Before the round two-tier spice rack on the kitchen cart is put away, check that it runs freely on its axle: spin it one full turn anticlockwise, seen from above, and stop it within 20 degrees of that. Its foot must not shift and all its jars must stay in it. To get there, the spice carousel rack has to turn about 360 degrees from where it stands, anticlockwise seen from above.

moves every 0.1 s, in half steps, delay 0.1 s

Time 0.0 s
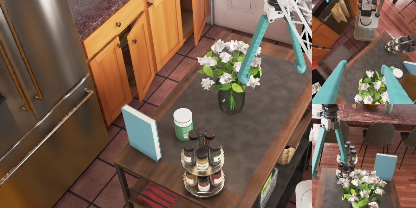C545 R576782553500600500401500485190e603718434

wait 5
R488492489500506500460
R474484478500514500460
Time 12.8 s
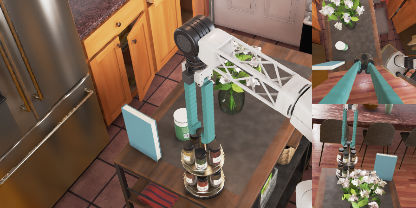C545 R507791495500600500571500429033e595713405

R500506502498418500500
R500506502500416500500
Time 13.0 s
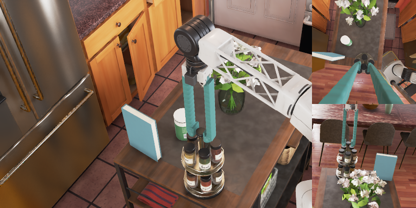C545 R507791495500600500588500452033e595713405

R500506502500416500500
R500506502500418500500
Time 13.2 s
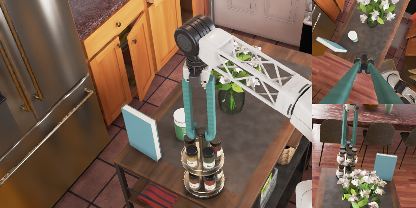C545 R507791495500600500598500481033e595713405

R500506502500426498500
R500506502500436498500
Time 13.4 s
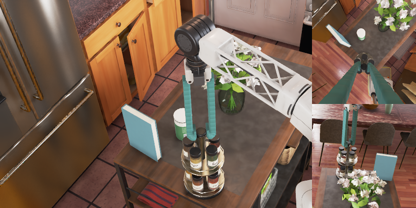C545 R507791495500600500599500511033e595713405

R500506502500452498500
R500506502500466498519
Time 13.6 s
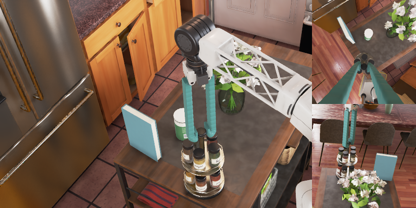C545 R507791495500600500594500534033e595713405

R500506502500482498500
hold
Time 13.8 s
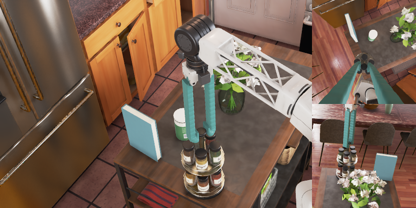C545 R507791495500600500589500547033e594713405

R500502500
R500498498500500500500
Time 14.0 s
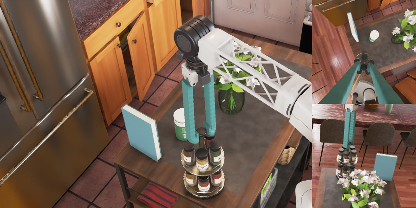C545 R506792495500600500587500549043e594713405

hold
hold
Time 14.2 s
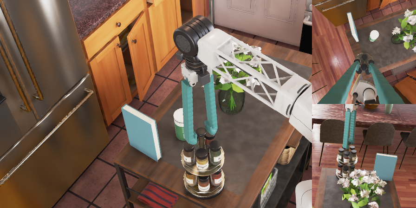C545 R506792495500600500587500549053e594713405

hold
R500488500500500500540
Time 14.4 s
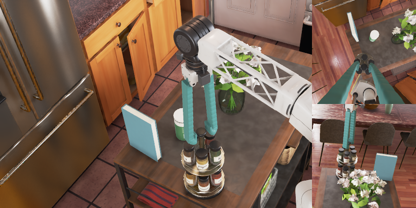C545 R506792495500600500587500549053e594713405

R500474500500500500540
R500458500500500500540
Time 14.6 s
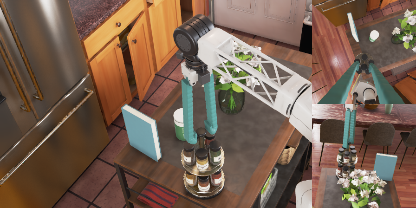C545 R506790495500600500587500549053e594713405

R500448500500500500540
R500438500500500500540
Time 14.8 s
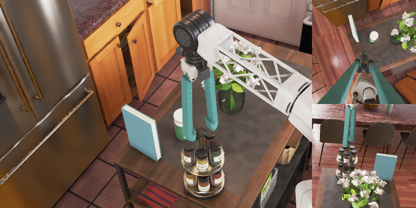C545 R506785495500600500587500549063e593713406

R500434500500500500540
R500438500500500500534
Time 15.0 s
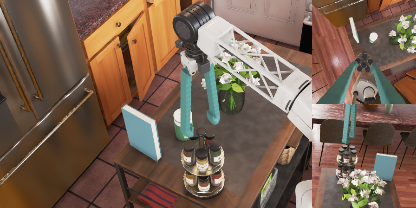C545 R506778495500600500587500549080e592713407

R500446500
R500458500
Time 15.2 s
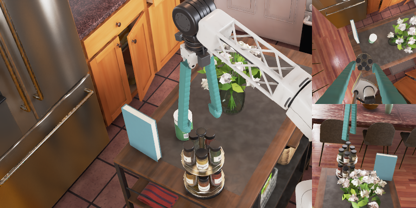C545 R506772495499600501587500549098e591713408

R500472500
R502486500
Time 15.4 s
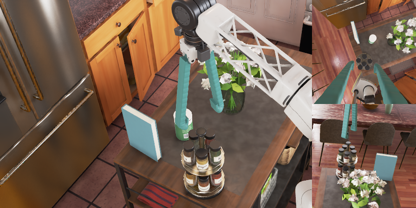C545 R506768495499600501587500549110e590714410

hold
hold
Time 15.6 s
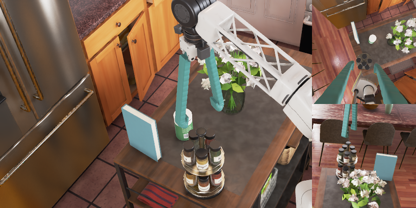C545 R507766495499600501587500549110e589714410

hold
hold
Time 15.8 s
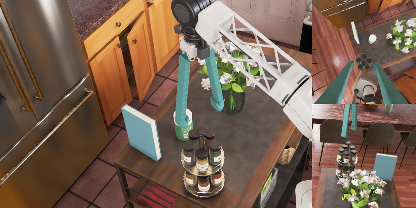C545 R507766495500600500587500549110e589714411

hold
hold
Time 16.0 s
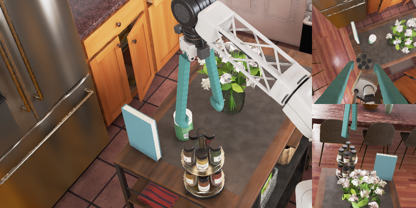C545 R507766495500600500587500549110e589714411

hold
hold
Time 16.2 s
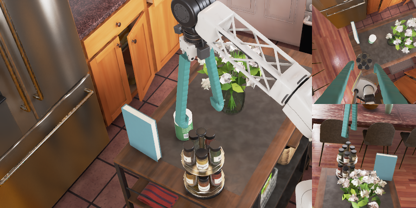C545 R507767495500600500587500549110e589714411

hold
hold
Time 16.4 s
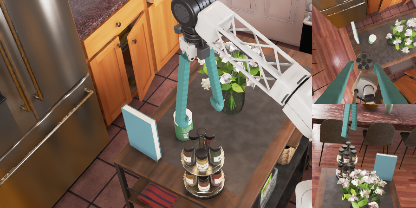C545 R506767495500600500587500549110e589714411

done
